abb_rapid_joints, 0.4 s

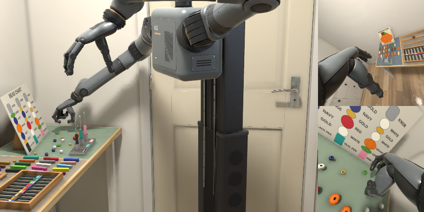R joints -14 68 -15 68 70 -16 13, 391 -713 56, 6 -1 -100, 89 -46 5, 17, tips 17 23 108, 26 70 109, 6 44 75, -13 40 67. L joints 78 118 -65 128 -87 56 -143, 464 274 470, 6 -1 -100, -100 0 -6, 96, tips 17 13 122, 29 -106 123, 6 -107 125, -18 -107 121. Torso joints 803. Base. Camera 723 1416 639, -36 -90 -23, -93 38 -2
T_ROB_R: MoveAbsJ [-13.9,68.0,-15.0,68.4,69.8,-16.4,13.3], vmax, fine, tool0;
T_ROB_R: g_MoveTo 17.2;
T_ROB_R: Set_thumb [17.2,23.0,107.6];
T_ROB_R: Set_index [26.0,69.8,109.3];
T_ROB_R: Set_middle [5.6,43.6,74.9];
T_ROB_R: Set_ring [-13.1,40.3,66.6];
T_ROB_L: MoveAbsJ [78.2,117.7,-65.1,127.8,-87.2,56.0,-143.3], vmax, fine, tool0;
T_ROB_L: g_MoveTo 96.0;
T_ROB_L: Set_thumb [16.9,12.6,122.0];
T_ROB_L: Set_index [29.1,-106.0,123.5];
T_ROB_L: Set_middle [5.6,-106.9,124.6];
T_ROB_L: Set_ring [-18.0,-107.0,121.0];
Set_torso [803.1];
Set_base [0.0,0.0,0.0];

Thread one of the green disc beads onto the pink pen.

T_ROB_R: MoveAbsJ [-6.3,53.2,-5.1,60.8,31.1,-28.3,44.9], vmax, fine, tool0;
T_ROB_R: g_MoveTo 17.0;
T_ROB_R: Set_thumb [16.9,22.8,107.6];
T_ROB_R: Set_index [25.8,69.9,109.3];
T_ROB_R: Set_middle [5.6,43.7,74.1];
T_ROB_R: Set_ring [-13.2,40.3,66.7];
T_ROB_L: MoveAbsJ [78.1,117.6,-65.1,127.7,-87.3,56.0,-143.3], vmax, fine, tool0;
Set_torso [804.2];
